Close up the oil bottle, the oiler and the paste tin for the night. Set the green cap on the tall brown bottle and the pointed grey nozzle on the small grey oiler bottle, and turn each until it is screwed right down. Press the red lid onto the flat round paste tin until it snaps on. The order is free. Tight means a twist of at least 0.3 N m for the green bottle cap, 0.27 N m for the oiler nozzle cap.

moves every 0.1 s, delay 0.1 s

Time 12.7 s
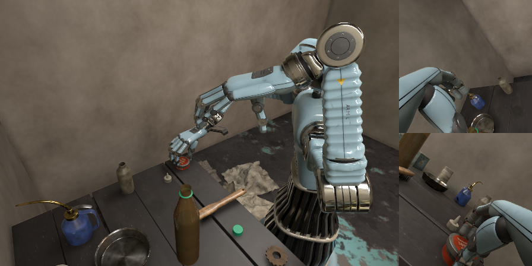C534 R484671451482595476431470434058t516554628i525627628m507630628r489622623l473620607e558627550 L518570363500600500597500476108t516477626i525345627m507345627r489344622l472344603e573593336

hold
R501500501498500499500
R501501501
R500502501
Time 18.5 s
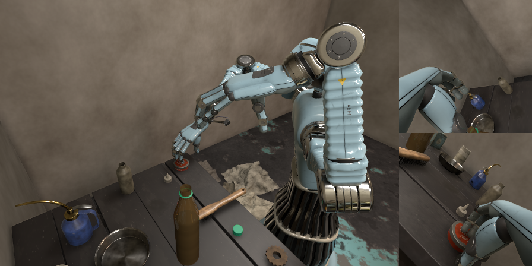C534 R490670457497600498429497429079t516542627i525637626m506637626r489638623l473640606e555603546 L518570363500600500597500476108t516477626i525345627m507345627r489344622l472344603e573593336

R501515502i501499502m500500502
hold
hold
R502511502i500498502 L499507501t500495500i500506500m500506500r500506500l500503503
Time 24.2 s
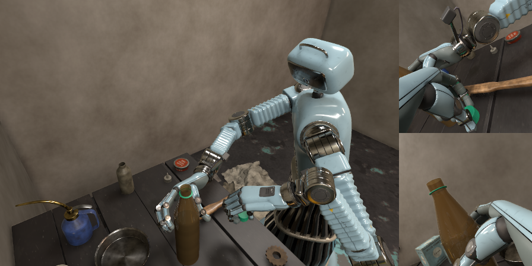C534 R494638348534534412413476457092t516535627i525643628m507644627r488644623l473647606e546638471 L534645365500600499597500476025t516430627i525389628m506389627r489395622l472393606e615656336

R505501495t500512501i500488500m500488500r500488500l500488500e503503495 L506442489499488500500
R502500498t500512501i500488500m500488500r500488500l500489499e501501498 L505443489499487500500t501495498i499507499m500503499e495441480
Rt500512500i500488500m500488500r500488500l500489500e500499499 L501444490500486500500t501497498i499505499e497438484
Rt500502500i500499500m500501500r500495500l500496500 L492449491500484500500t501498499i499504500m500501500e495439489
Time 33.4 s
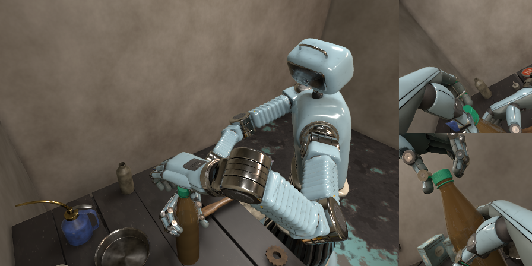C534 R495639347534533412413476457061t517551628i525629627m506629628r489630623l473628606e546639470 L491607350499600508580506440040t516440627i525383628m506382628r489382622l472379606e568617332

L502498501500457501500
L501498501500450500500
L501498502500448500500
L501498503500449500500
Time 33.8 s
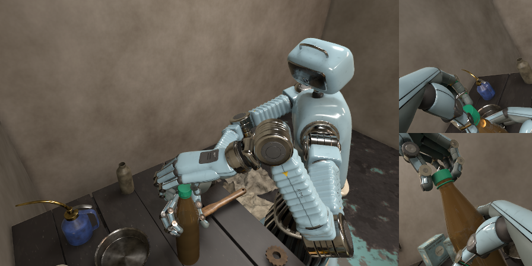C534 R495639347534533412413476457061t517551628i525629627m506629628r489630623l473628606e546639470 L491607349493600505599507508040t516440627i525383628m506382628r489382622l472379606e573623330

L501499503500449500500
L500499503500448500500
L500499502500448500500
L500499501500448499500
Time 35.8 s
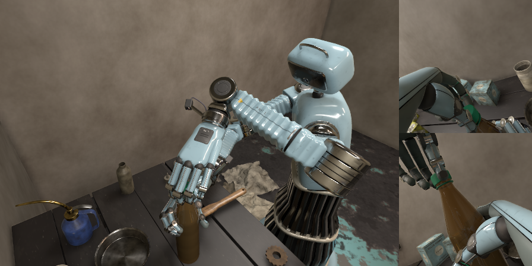C534 R495639347534534412413477457060t516552628i525629627m507629628r489629623l473628606e546638470 L491607350491600498556507583026t516432627i525389628m506390628r489395623l472393606e569594337

L501500500500544500500t501490498m500504499e501579481
L502500498500547499500
L502500497500549499500t501489498i499510498
R501499500 L501500499500550500500m500505499
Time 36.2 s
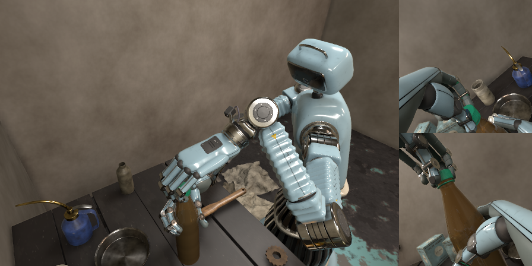C534 R495639347534533412413477457060t516552628i525629627m507629628r489630623l473628606e546639470 L491607350492600504596506527026t516431626i525389628m506389628r489395623l472393606e569623332

L501500500500551500500t501488498i499511498
L500500500500551500500
L500500500500550500500
L500501502499549499500t502487497i499512497m500506498e492463503
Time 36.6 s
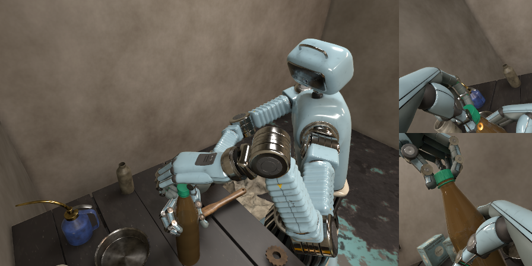C534 R495639347534533412413476457060t516552628i525629627m507629628r489630623l473628606e546639470 L491607349496600509592507461025t516430627i525389628m506389628r489395623l472393606e567626333

L501500502499541500500i498513497e498452503
L502500500500528500500
L501500500500519500500t497486497i498515497
L501500501499515500500i499516497
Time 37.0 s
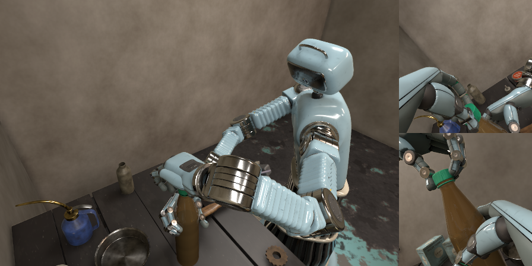C534 R495639347533533411412476458061t516551628i525628627m507629628r489630623l473628606e547641469 L491607349501600510557508418024t521430627i524387627m506391627r489395623l472393606e563608336

L503499501499509500500t495486496e495483504
Li500517497
R503499501 L504499502499502499500t494488496i500514498
Lt493492497i500511499m501501500
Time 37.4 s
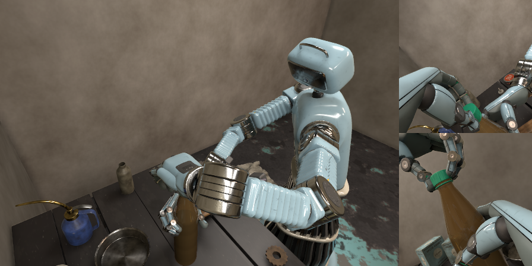C534 R495639347533533411412475459061t516551628i525628627m507629628r489630622l473628606e547641469 L491607349501600509552507415023t521430628i524388627m506392627r489395623l472393606e562604337

Lt493496497i500508499m501500500
L503499502500501500500t494498499i500505499m501499500
L503500502500497500500t500498500i500502500m500499500
Rt502510500r499497501 L503500503500493500500t503499500i500499500r500499500l500499500
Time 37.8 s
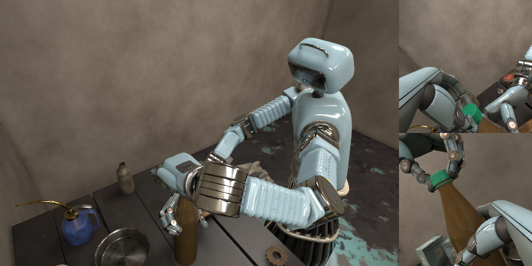C534 R495639347533533411412475458061t515551628i525628627m507629628r489630622l473628606e547640469 L491607349501600509554507416026t518432628i525388627m506393627r489395623l472393606e563604336

L503500502499492499500t503501499i500497500m499496500r500496500l500496500
L502500501499493499500t501503501i500495500m500494500r500494500l500494500
L501500501500496500500t499514499i500483499m500483500r500485501l500484500
Lt497515499i500486500r500485500l500486499
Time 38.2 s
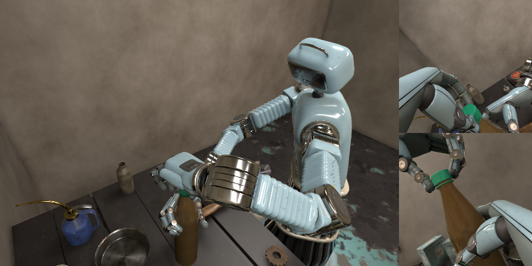C534 R495639347534533412413475457060t516551628i525629627m507629628r488630623l473628606e547639469 L491607349500600509562507422037t520437629i525381628m506385627r489388623l472385607e566608334

Lt497509499i500494500m500491501r500487499
Lt497504500i500503500r500494499l500494500
Lt498499499
hold
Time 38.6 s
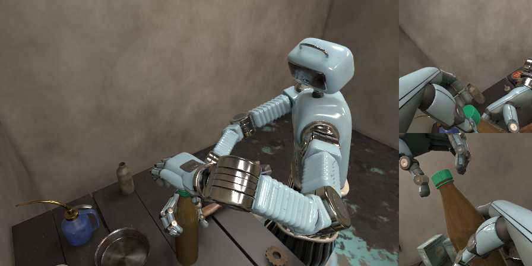C534 R495639347534533412413476457060t516551628i525629627m507629628r488630623l473628606e546639470 L491607349500600509562507422056t516447628i525375627m506376628r489376622l472373606e566608334

Li500501500
Rm499497500
Rt501504500i500496500m500498500r500499500 L501496501
Rt500499500i500501500m500501500r500501500 L501492501
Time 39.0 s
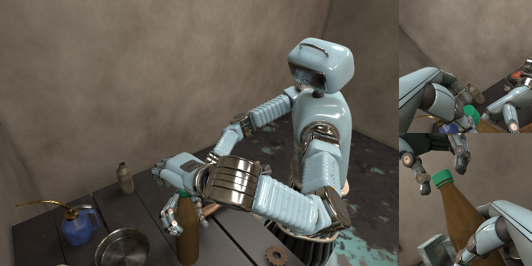C534 R495639347534533412413476457061t516551628i525629627m506629628r488630623l473628606e546638470 L491607349500600509562507422054t516446628i525376627m506376628r489376622l472372606e566608334

Rt500497500i500502500m500503500r500503500l500503500 L501487501
Rt500496500i500504500m500504500r500504500l500505500 L501482501t500499500i500501500l500501500
Rt500488499i500511500m500512500r500509499l500515500 L501480501
Rt500483498i500515500m500513500r500513499l500513501 L500481501e506470507
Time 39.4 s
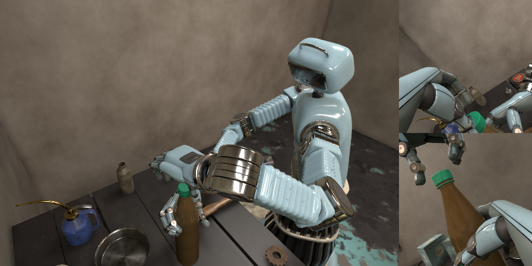C534 R495638347534533412413476457072t516546628i525635628m507634628r488635623l473635607e546638470 L492600349501600509562507422053t516445628i525377627m506376628r489376622l472373606e566600336

L500486501e507474506
Rt500494499i500504500 L501492500e503486503
Rl500504499
hold
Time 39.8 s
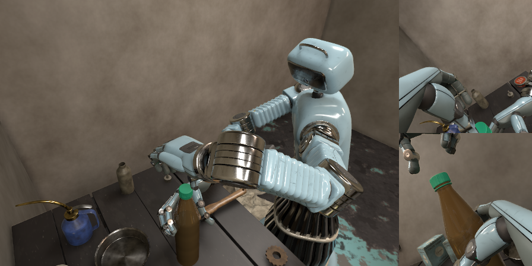C534 R495638347534534412413476457095t516533626i525645628m507644628r488645622l473645607e546639470 L492596349500600509562507422052t516445628i525377627m506376628r489376622l472373606e568593337

R500500501i500499500
R500499503
R497498507e496496507
R493496513e493492512
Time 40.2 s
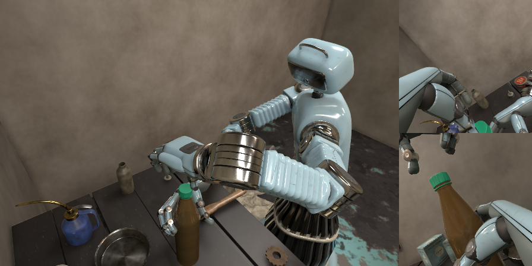C534 R495638348534534412413476457094t516533626i525644628m507644628r488645622l473648606e546638471 L492596349500600509562507422052t516445628i525377627m506376628r489376622l472373606e568593337

R490495518e492491517 L501501505
R489495521e491491519 L504503508
R487495523500501500500t500505501i500496500m500496500r501495500l500495500e491491521 L507505510500498500500
R484495529501503500500i500495500e492493524 L514509517499497499500
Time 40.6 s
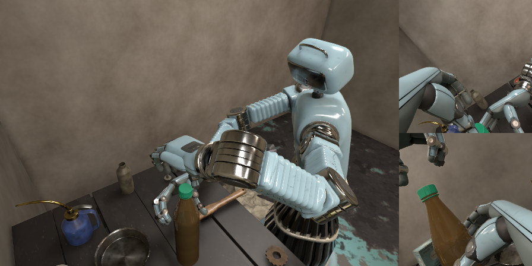C534 R489637357533534412412476458093t516534627i525644628m507644628r488645622l473647606e542635479 L493598352500600509563507422052t516445628i525377627m506376628r489376622l472373606e566601335

R481494535501504500500m500496500r500495500l500495500e494497528 L521513525499495499500
R477495542502506501500t500504500i500495500m500496500r500495500l500496500e496504531 L526516534499493500500
R474497546503509501500t499500500i500499500m500500499e498510532 L530520540499492500500
R472498549503512501500t500504501i500497501m500499500e501512531 L531522544500492500500
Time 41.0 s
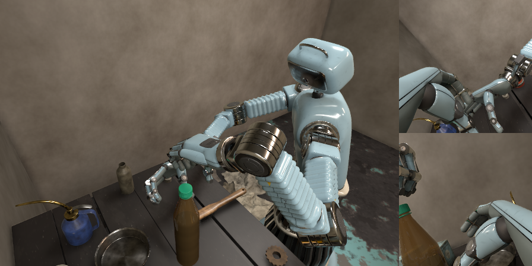C534 R479635374524537410409477466082t516539627i525638627m507639627r489638622l473640607e540636492 L503605365500600507571505430052t516445628i525377627m506376628r489376622l472373606e568622332

R471499550503513501500t500501500i500499500e502512529 L530523545500493500500
R470499550504513501500t500506500i500496500m500497500e503510526 L523525545499493499500
R470500550504513501500t500509501i500493500m500496500e503507524 L514528546499493499500
R471499550504513501500t500501500i500500499m500498500e504504522 L504530547500493499500
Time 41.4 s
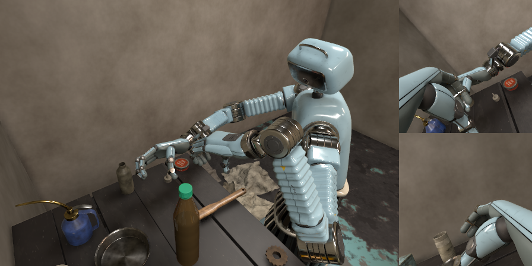C534 R465635396505542409404477483074t516544628i525634628m506637627r489637622l473639607e542641504 L513616384498600505579504439052t516445628i525377627m506376628r489376622l472373606e572634332

R471499550504513501500t500497500i500502500 L496532547500493499500
R470501549503512501500t500495499 L490534546500493499500
R470505548503511501500 L487534546500493499500
R472512546503510501500 L481533543499492499500e486480501
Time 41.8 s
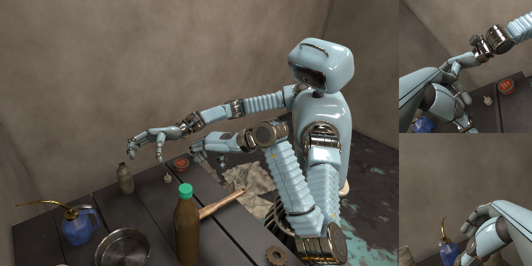C534 R451636418489547412403476500078t516542628i525636628m506636627r489637622l473639607e543641512 L509631403499600504586502450052t516445628i525377627m506376628r489376622l472373606e572633332

R474519543502507501500 L475531539499492500500
R477526537501504500500 L470527531500493500500
R480529531 L468522523500494500500
R483530527e501501504 L465520517500493500500e470487514
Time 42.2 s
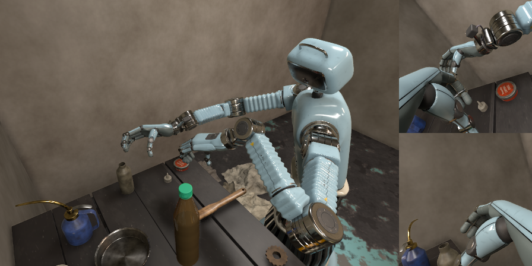C534 R441647434482548414403476506078t516542627i525636628m506636627r489637622l473639607e545642517 L498642417500600502591501459052t516445628i525377627m506376628r489376622l472373606e563617334

R484529525e501502501 L459521515500493500500e458519522
R485528522e499499500 L454523517499493500500e455533528
R489521518e498495499 L455525517498493501500
R493512513e498494499 L460525516498493501500
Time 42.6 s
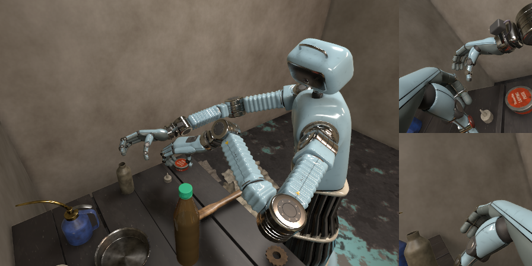C534 R435658444482548414403476506078t516542627i525636628m506636627r489637622l473639607e544642518 L479652424500600501595500469052t516445628i525377627m506376628r489376622l472373606e546628346

R497505506e499496499 L469524512499494500500
R499503501501501500500e499499499 L478523507499496500500
L488518503
R501499499500500500500 L495513500
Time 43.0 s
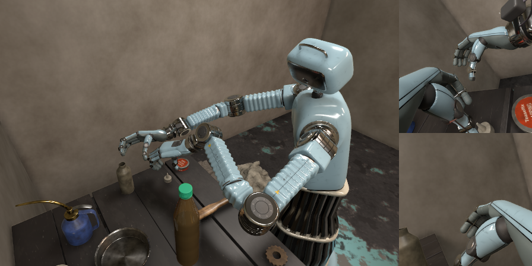C534 R434660446482549415403475507078t516542627i525636628m506636627r489637622l473639607e544641517 L469661429500600500597500475052t516445628i525377627m506376628r489376622l472373606e539635353

hold
L500502499
hold
hold
hold
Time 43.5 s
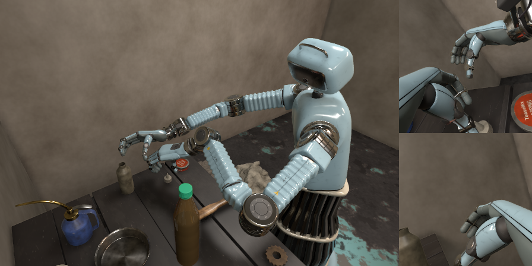C534 R434660446482549415403475507078t516542627i525636628m506636627r489637622l473639607e544640517 L469663428500600500597500475052t516445628i525377627m506376628r489376622l472373606e539636353

hold
R501499500 L500505500t500499500i500501500r500504500l500504500
L500510500t500494500i500504500m500502499
L500516500500499500500t500498500i500501500m500501500
L501519500t500492500i500505500m500503500
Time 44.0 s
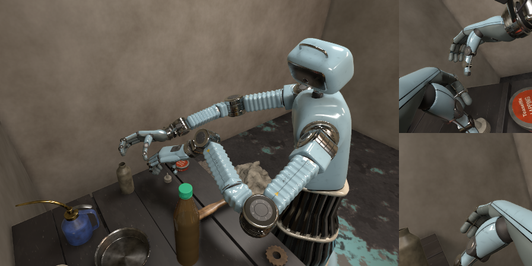C534 R434660446482549415403475507078t516542627i525636628m506636627r489637622l473639607e544641517 L469667428500600499597500476047t516442628i525379627m506377627r489379622l472377606e540638353

L501519500t500499500i500501500m501501500
L501516500t500494500i500505500m500503500
L500511500t500501500i500501500m500501500
L500506501t500497499i500506500m500506500r500506500l500506500
